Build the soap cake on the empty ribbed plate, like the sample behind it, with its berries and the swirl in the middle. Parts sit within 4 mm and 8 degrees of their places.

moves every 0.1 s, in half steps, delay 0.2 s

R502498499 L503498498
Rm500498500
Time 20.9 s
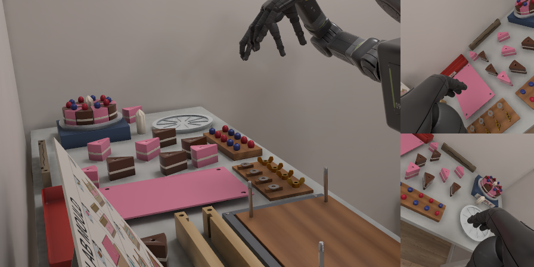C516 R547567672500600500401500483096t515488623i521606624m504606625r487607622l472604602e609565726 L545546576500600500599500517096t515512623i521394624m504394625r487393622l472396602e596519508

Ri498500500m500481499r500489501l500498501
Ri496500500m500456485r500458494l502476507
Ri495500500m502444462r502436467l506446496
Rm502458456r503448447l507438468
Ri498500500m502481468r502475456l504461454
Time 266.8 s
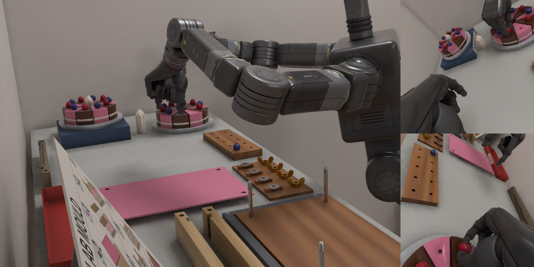C516 R480605675500600500478500402005t515532624i516559625m507545563r490543555l478542551e554574720 L477586601500600500566500425053t515499624i515407625m506456574r490460566l479461559e528563518

Rt500499500i500501500
R503498500t500498500i500501500
Rt500498500i500501500
Rt500498500i500502500
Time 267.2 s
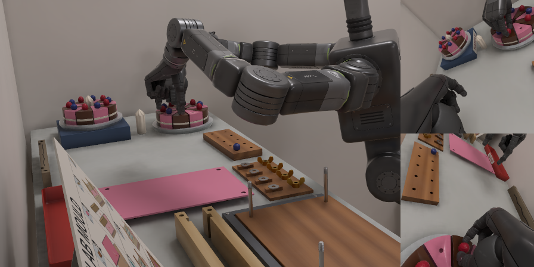C516 R480605675500600500478500402007t515530624i516561625m507545563r490543555l478542551e554575720 L477586601500600500566500425053t515499624i515407625m506456574r490460566l479461559e528563518

Rt500495500i499506500m500500502r500499501l500499501
Ri499506500r500499502l500500503
Rt500497500i499505500m500499507r500498506l500499503
Rm500499504r500499504l501498506
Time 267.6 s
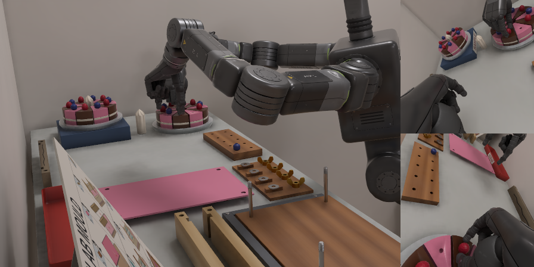C516 R480605675500600500478500402013t515527624i515565625m507545564r490543556l478541551e554575720 L477586601500600500566500425053t515499624i515407625m506456574r490460566l479461559e528563518

Rm500497505r500498507
Rm500498504r500499505l500500503
Rr500499504l500500502
Rr500500502
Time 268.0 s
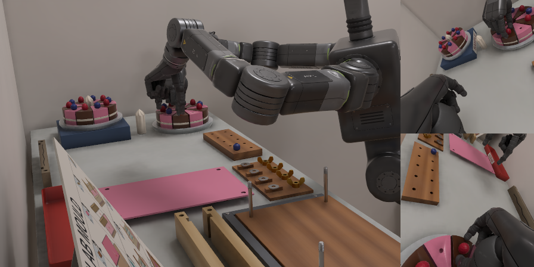C516 R480605675500600500478500402016t515525624i515568625m507542570r490540563l479539557e554575720 L477586601500600500566500425053t515499624i515407625m506456574r490460566l479461559e528563518

R503494500m499501501
R503486500l501500501
R504474499m500501501
R510462490m500501501
R518456474m500501502
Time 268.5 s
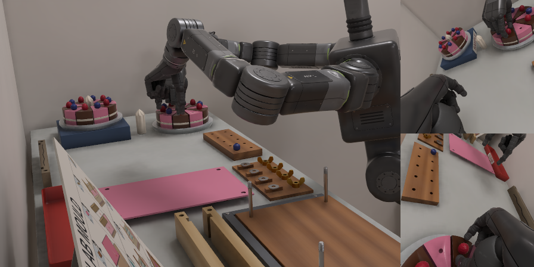C516 R480605675500600500478500402016t515525624i515569625m506542572r490540566l478539559e554575720 L477586601500600500566500425053t515499624i515407625m506456574r490460566l479461559e528563518

R534466442e502486503
R547482413e504496505
R561496390e501504502
R566498381e495506494
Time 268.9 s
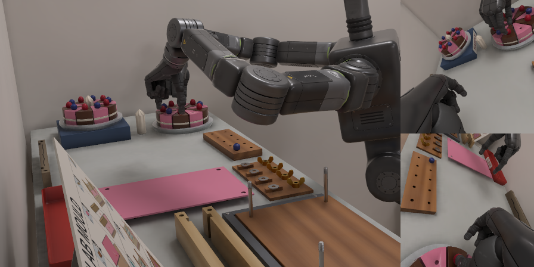C516 R483598670500600500478500402016t515525624i515569625m506543574r490540566l479539559e554572720 L477586601500600500566500425053t515499624i515407625m506456574r490460566l479461559e528563518

R570498376e491502484
R568498377e485496474
R569496374e481492464
R567498376e477490455
